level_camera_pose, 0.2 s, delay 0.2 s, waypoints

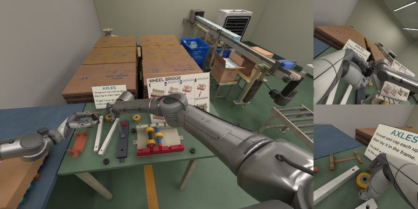R -318 644 556, -34 91 -25, -60 0 80, 38, tips 12 13 134, 16 88 136, 7 47 80, -11 43 71. L -298 471 388, 89 30 35, 37 0 -93, 12, tips 16 -36 134, 26 -63 135, 7 -65 135, -11 -47 60. Base. Camera 664, 0 69 72, 100 0 0
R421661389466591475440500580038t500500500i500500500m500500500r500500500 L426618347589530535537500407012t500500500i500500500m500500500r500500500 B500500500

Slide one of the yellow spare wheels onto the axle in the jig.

R421661389466591475440500580032t500502500i500492500 L426618347589529535537500407001t494484495i498507497m500507497
